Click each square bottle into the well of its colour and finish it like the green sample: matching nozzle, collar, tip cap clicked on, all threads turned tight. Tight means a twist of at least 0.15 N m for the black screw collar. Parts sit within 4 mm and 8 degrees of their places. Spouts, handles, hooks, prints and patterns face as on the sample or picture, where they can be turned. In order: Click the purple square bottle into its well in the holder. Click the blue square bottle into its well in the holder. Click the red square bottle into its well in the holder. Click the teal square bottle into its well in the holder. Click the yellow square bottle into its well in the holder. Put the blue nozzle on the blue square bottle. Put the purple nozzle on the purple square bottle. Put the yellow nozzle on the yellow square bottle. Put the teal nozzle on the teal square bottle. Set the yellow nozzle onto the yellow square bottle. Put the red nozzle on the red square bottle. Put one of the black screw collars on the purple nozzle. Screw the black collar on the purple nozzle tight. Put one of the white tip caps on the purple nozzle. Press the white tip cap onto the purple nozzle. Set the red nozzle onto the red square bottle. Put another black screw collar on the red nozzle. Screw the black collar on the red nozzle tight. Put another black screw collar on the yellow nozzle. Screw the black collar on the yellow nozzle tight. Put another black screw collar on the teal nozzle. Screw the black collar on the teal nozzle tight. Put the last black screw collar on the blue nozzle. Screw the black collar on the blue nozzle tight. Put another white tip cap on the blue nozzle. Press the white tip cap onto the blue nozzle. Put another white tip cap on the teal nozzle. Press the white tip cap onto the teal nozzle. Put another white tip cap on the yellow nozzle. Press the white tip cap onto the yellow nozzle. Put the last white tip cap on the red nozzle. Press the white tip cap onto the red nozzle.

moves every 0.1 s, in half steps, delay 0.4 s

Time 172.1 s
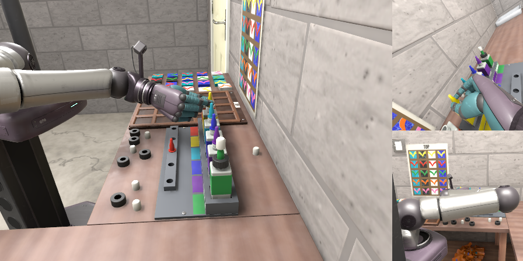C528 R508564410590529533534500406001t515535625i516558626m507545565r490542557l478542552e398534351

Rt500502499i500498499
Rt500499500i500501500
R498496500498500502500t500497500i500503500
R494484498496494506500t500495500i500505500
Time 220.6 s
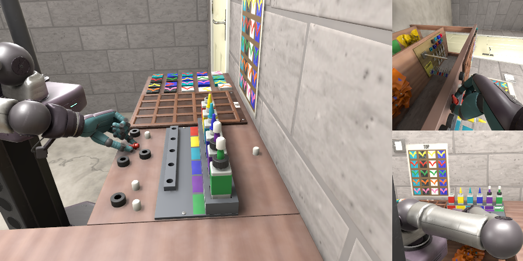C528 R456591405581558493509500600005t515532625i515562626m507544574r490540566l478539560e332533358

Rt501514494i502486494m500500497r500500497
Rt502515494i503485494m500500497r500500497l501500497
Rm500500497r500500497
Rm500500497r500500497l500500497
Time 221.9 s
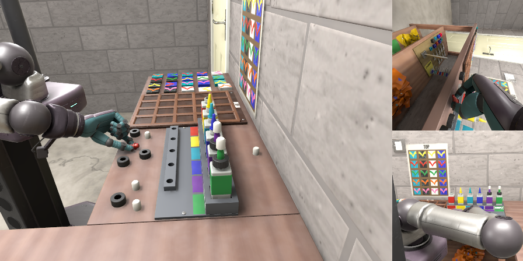C528 R456591405581558492510500600000t515536624i517558625m507544566r491540558l479540553e333533358

R543458518506520538500
R545462520508520540500
R547462519510522537500
R547464517510522537500
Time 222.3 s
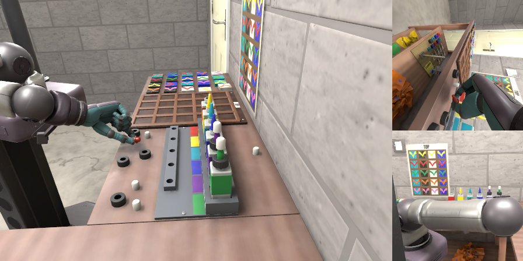C528 R459584406573568488516500599000t515536624i517558625m507544563r490541556l478542551e342514358

R547464517510522537500
R547466517512522537500
R547466517514522537500
R547466515516522537500
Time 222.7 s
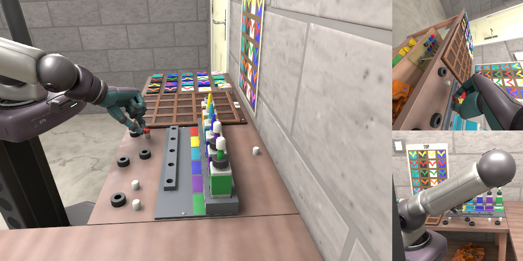C528 R465579408556582484527500596000t515537624i517558625m507545563r490542556l478542551e356496362

R547466515518522537500t503514496r500501500
R547468515518522535500
R547470515518522535500
R547470515520520535500
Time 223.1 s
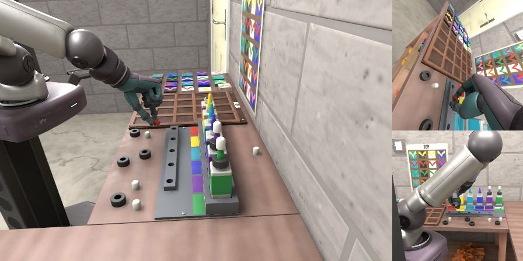C528 R474573412531594486541500591000t515537624i517558625m507545563r490542556l478542551e375481372

R547470515522520535500
R547470513522520533500
R547472513522522533500
R547474513524522531500
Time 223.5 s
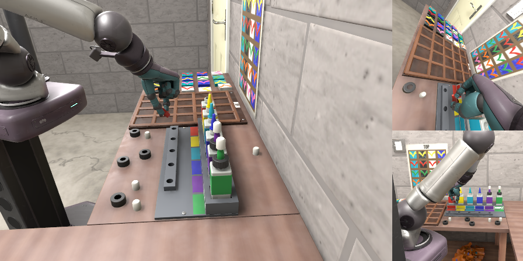C528 R480569414511599493551500586000t516536625i517558625m507545563r490543556l478542551e384478375

R547476513526522531500
R547478513528522531500
R547478513528522531500
R547480513528522529500
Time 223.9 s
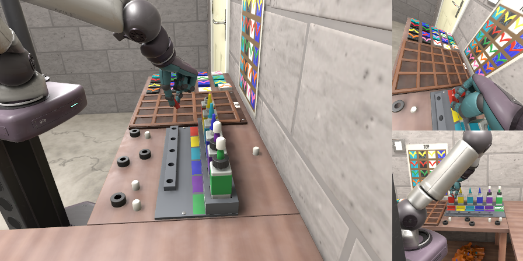C528 R488564417491599506561501579000t516536625i517558625m507545563r490543556l478542551e396480377

R547480511530522526500
R547482513530522526500
R549488511532522526500
R549496513531520524500
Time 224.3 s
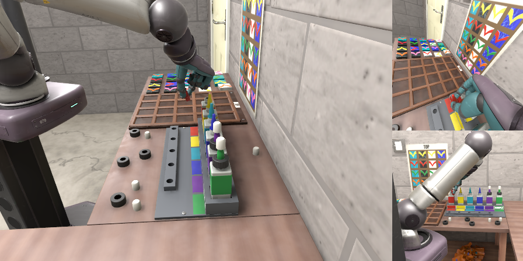C528 R496560420475594525571500570000t516536625i517558625m507545563r490543556l478542551e406485377

R543510512533520522500
R533522508531520520500
R518520505521514515500
R506510502510508507500
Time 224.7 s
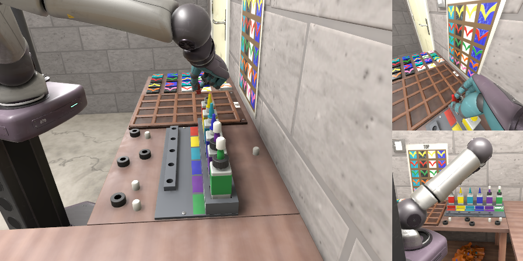C528 R504557422465582545580501560000t516536625i517558625m507545563r490543556l478542551e415492376

R500502502
hold
hold
R498504498
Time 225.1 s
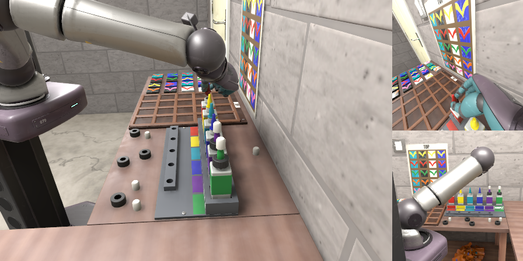C528 R510560424462570561585501552000t516536625i517558625m507545563r490543556l478542551e422501374

R498510496
R498514494
R498516496
R498516498
R496516500
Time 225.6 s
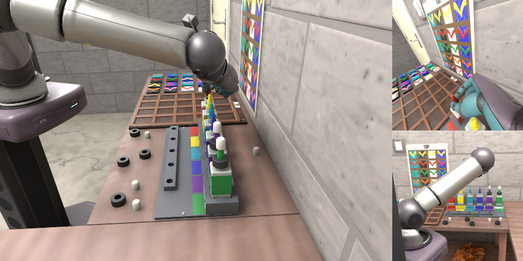C528 R510560424462569561586501552000t516536625i517558625m507545563r490543556l478542551e422502374

hold
hold
R498500500
hold
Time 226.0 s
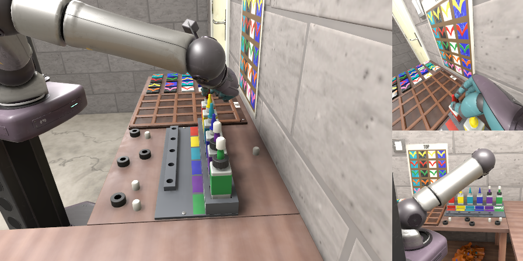C528 R510563424462569561586501552000t516536625i517558625m507545563r490543556l478542551e422503373

hold
hold
hold
hold
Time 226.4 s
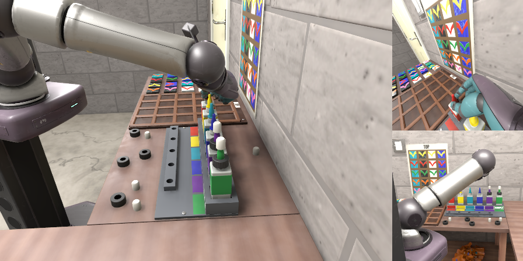C528 R509564424463569561586501552000t516536625i517558625m507545563r490543556l478542551e422503373

R496500500
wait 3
R498498500500498500500t501507498i500493498
Rt500499500i500499500
Rt500498500i500502500
R498496500500502498500t500496500i500504500
R496480500494506494500t500492500i500507500m500500502r500499502l500499501
R494462500485510491500t499494500i499506500m500500504r500497503l501498505
